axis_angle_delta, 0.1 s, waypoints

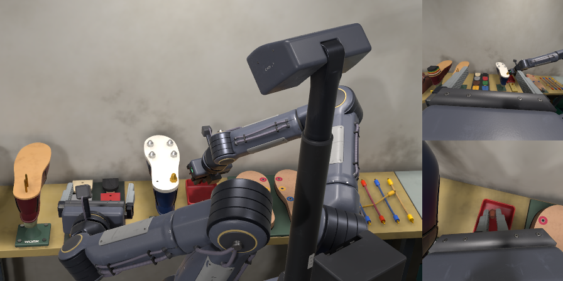R 602 -236 57, 57 -10 -81, -18 -98 0, 15. L 321 224 373, 81 -59 -7, -59 -81 2, 110. Base. Camera -707 751 1207, 67 -52 -53, -60 -80 4

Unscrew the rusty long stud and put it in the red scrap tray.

right position: -0.1 0.0 -2.9; gripper: 0.0
left position: -0.1 0.0 0.0; rotation: -0.23 -0.97 0.04 0.1
base: 0.0 0.0 0.0
